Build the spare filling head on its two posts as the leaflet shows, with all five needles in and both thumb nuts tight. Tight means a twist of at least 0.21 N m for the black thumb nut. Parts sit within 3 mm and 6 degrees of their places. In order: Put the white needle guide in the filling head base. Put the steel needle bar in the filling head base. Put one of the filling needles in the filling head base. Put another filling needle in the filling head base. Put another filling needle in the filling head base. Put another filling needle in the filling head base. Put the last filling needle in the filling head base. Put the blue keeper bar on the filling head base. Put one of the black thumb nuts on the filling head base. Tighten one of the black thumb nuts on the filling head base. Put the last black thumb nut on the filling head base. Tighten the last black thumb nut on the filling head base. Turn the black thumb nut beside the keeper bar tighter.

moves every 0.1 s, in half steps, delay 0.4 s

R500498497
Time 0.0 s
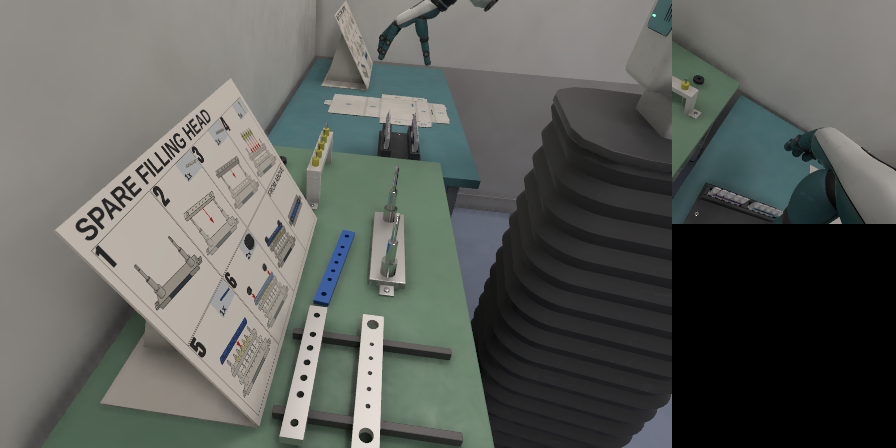C537 R546566521500600500404500528096t515488623i521606624m504606625r487607622l472604602e640479524

hold
Ri501500500r500489501l500498501
Ri502500500m501500500r500458494l502476507
Ri502500500m502500500r502437467l506446496
Rm502500500r503450448l507439468
Rl505462455
Rl501489465
Rl500500486
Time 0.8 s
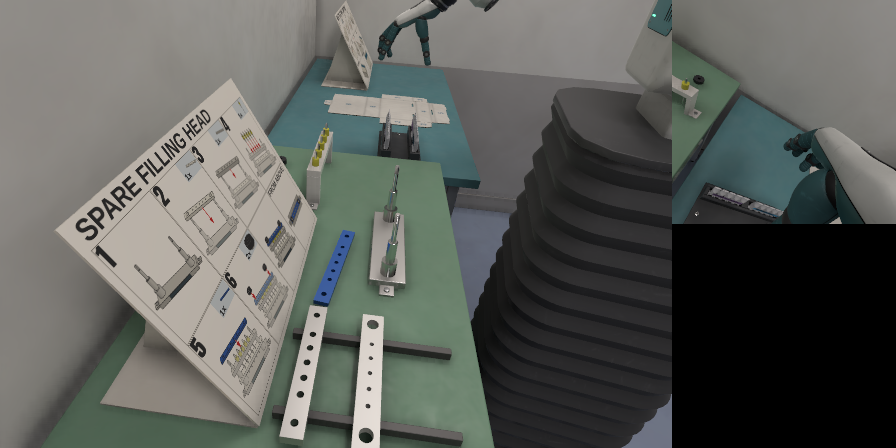C537 R546566521500600500404500528096t515488623i523605624m505606625r488562613l474576609e640479524

Rr500501495l501500495
Rl501501497 B499502501
Rr500500498l501500498 B497506505
Rr500500499l500501499 B494512510
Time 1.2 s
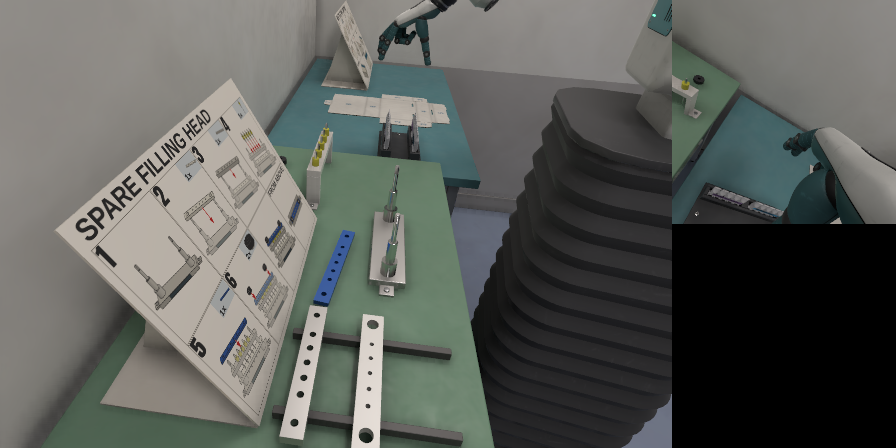C537 R546566521500600500404500528096t515488623i523606624m506606625r490539571l478538563e640479524

B491519515
B487525520
B484530524
B482536529
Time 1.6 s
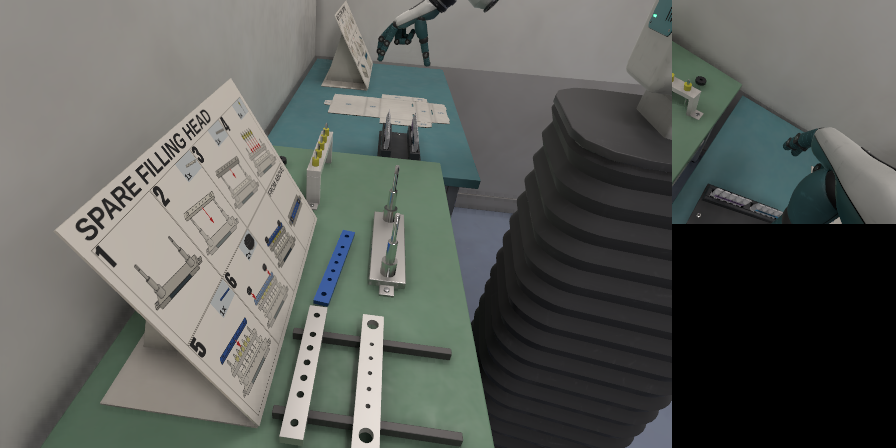C537 R545566517500600499404500527096t515488623i523606624m506606625r490540567l479538560e639479521

B480540532
B477544535
B475547539
B474550541
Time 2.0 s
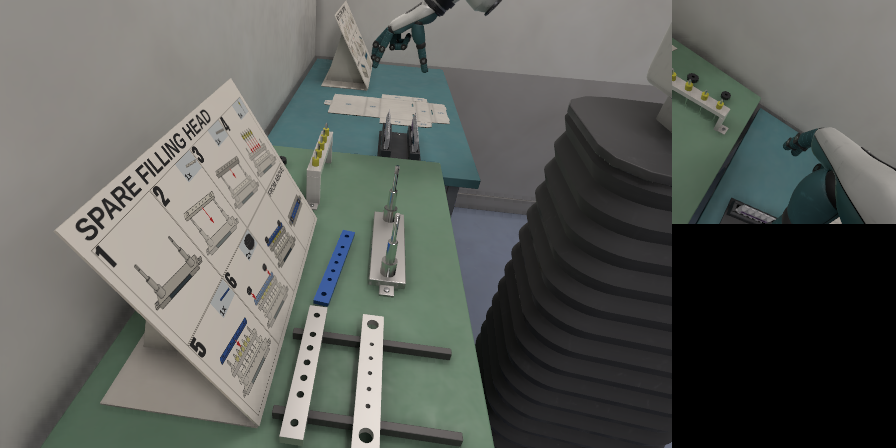C537 R539566496500600500402500520096t515488623i523606624m506606625r490540566l479539560e633479508

B472552542
B472553543
R502496499 B471554545
B471554544
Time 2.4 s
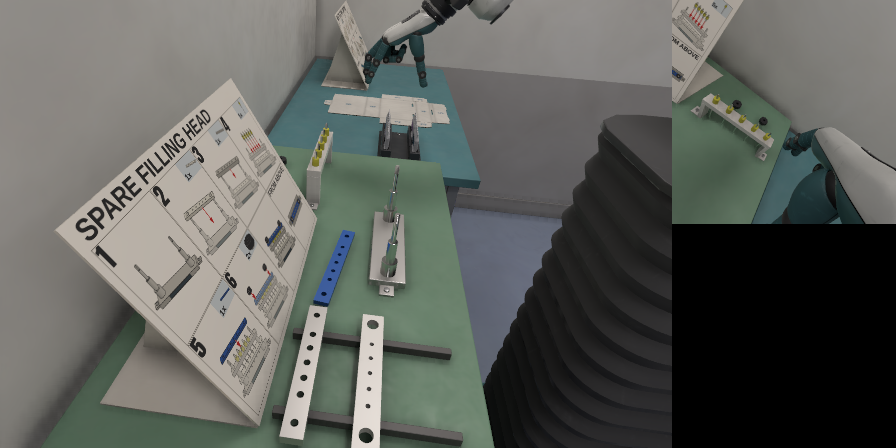C537 R534566464500600500400500509096t515488623i523606624m506606625r490540566l479539560e626479485

B472554543
B473552542
B474549541
B475546538
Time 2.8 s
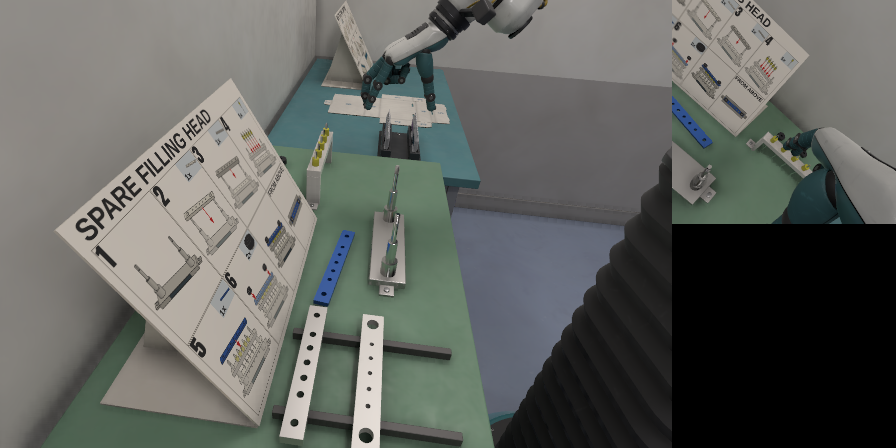C537 R532566425500600500400500496096t515488623i523606624m506606625r490540566l479539560e620479459

B477544535
B480539531
B483534527
B486528523
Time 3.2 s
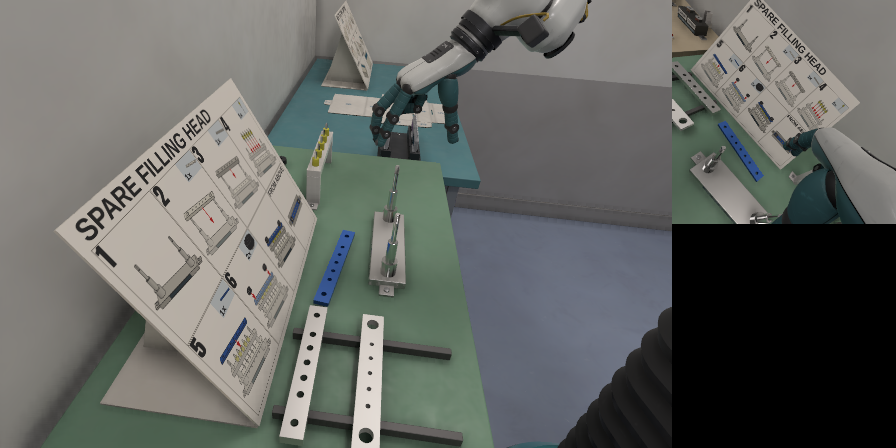C537 R535566389500600500401500484096t515488623i523606624m506606625r490540566l479539560e618479434

B488523519
B491517514
B494511509
B498505504
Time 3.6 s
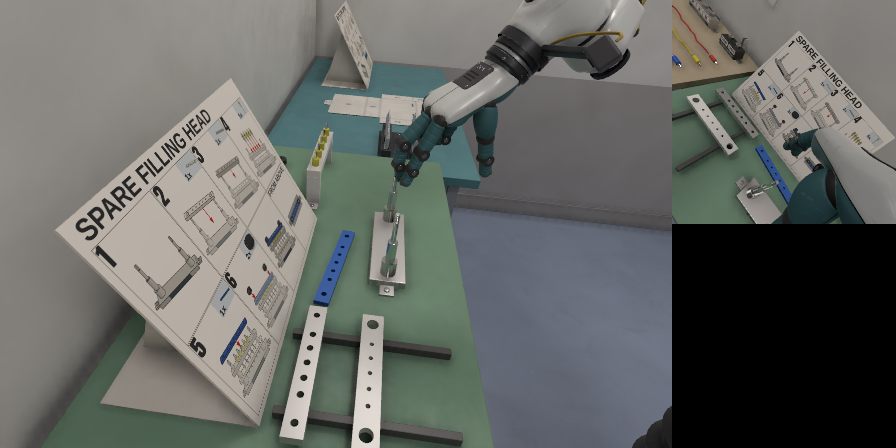C537 R540566365500600500403500475096t515488623i523606624m506606625r490540566l479539560e619479416

hold
hold
hold
hold
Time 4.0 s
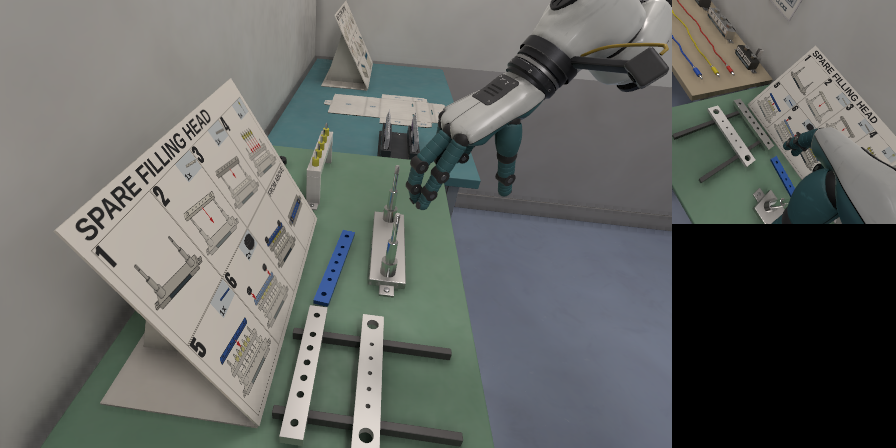C537 R542566356500600500404500473096t515488623i523606624m506606625r490540566l479539560e620479410

hold
R494506487500504500500t500510501i500486501m500489500
R481520477500510500500t500512501i500485501m500488500
R471534465500514500500t500514501i501487500m500488500
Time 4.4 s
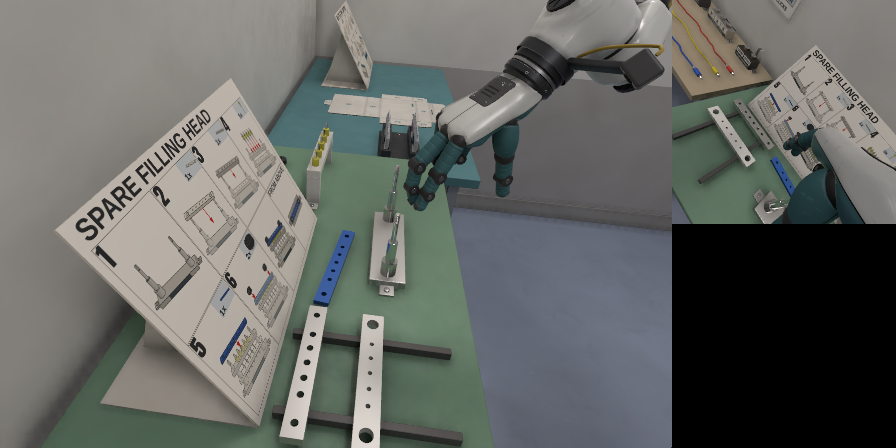C537 R541566357500600500404500473096t515488623i523606624m506606625r490540566l479539560e620479410

R464542454500516500500t500512500i501489500m500488500
R461548447500518500500t500512500i500488500m500488500
R456554441500522500500t500512500i500490500m500488500
R452560436498524501500t500504500i500495500m500495500
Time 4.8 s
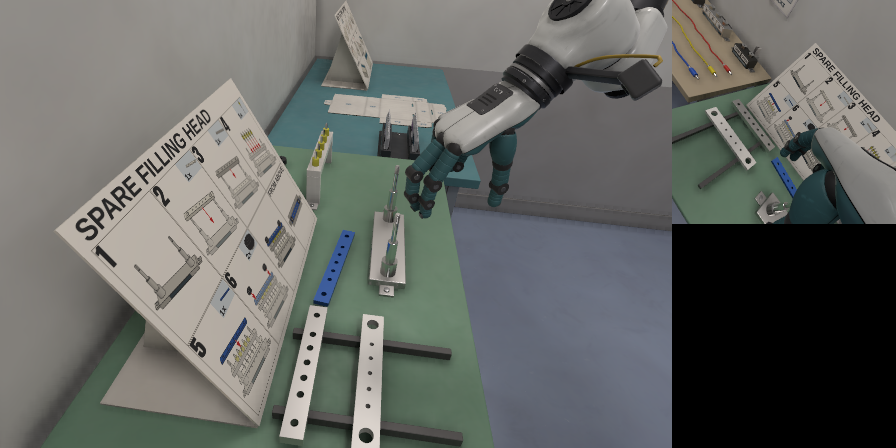C537 R539570353500600500402500478078t515500624i523590625m506594625r490540566l479539560e611473402

R460552442498522501500t500503500i500498500m500495500
R479528465t500503500i500499500
Rm500497500
Rt500508499i500495499m500496499r500500499l500500499
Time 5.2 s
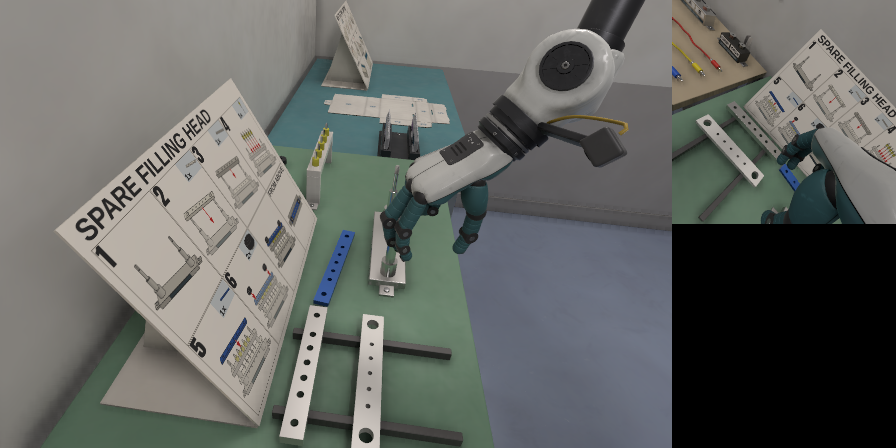C537 R529581342501600501400501492052t515513624i524578625m506581625r490540566l479539560e593470377

Rt500501500i500499500m500499500
R502496499i500501500r499500500
Rr500500501
Rl500500501
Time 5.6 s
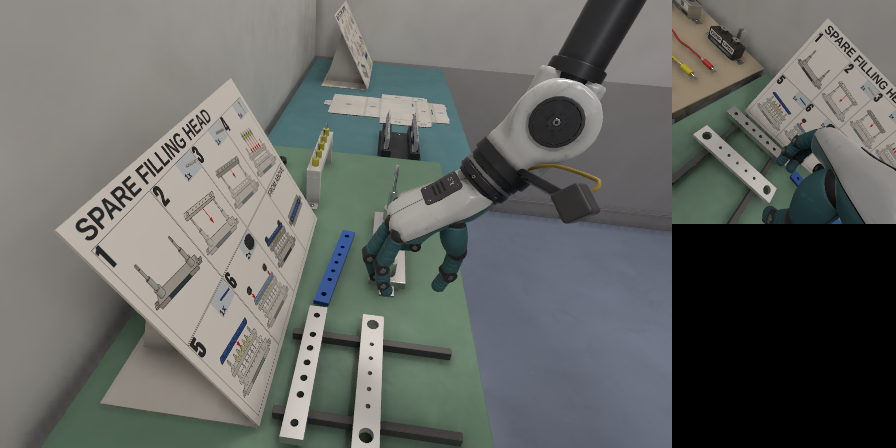C537 R527585338500600500400500497045t515517624i524576625m506577625r490540566l479539560e589472368

R501494502501500502500
R499488508
R500482516503500503500
R497476521504498505500
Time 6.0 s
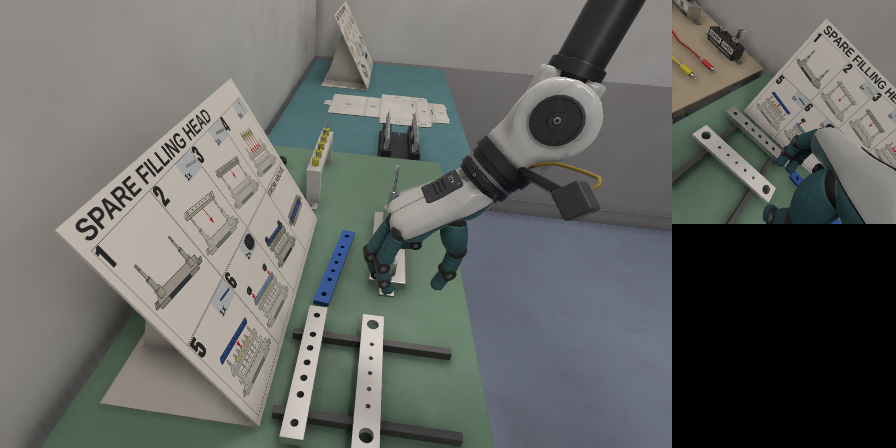C537 R526585338500600500400500497046t515516624i524577625m506577625r490540566l479539559e589472368

R496472527504498505500
R496466532505498506500
R496464539505498506500
R497460547506498508500
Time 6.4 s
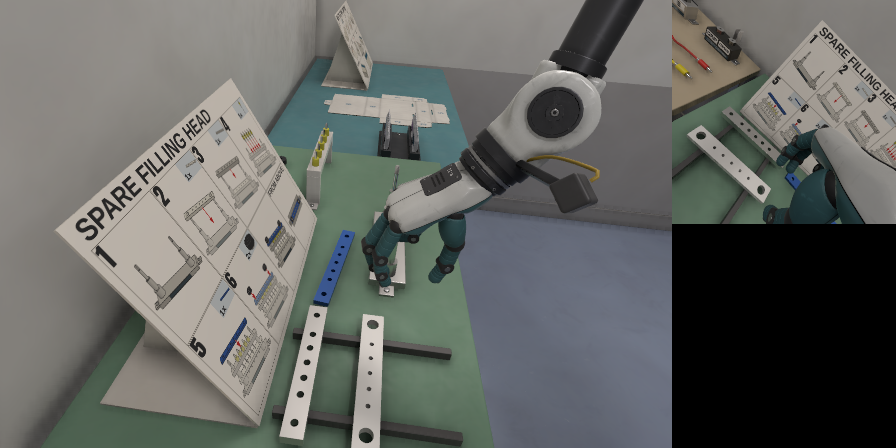C537 R526583341498600501400499497046t515516624i524577625m506577625r490540567l479539560e590471371

R498460554509500508500
R502460561511500509500
R504462567509500508500
R508466572511502507500
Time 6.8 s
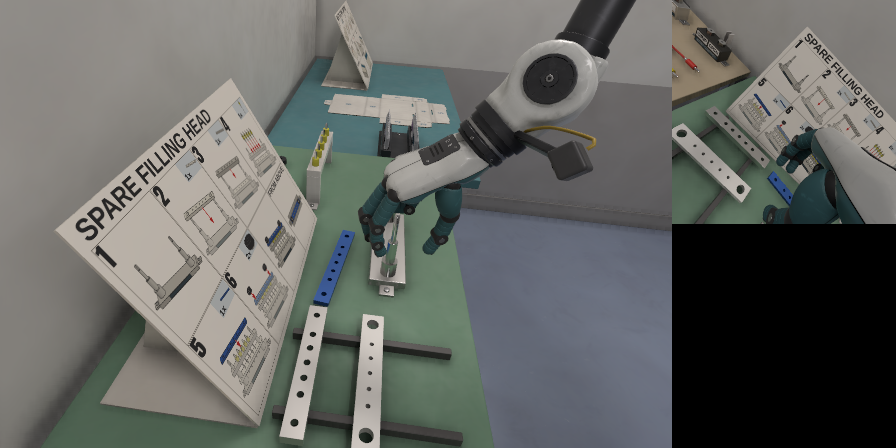C537 R524576349494600505400494495046t515516624i524577625m506577625r490540567l479539560e595469380

R512472573512504505500
R518478571512504505500
R522484570513504503500
R528490568511504501500
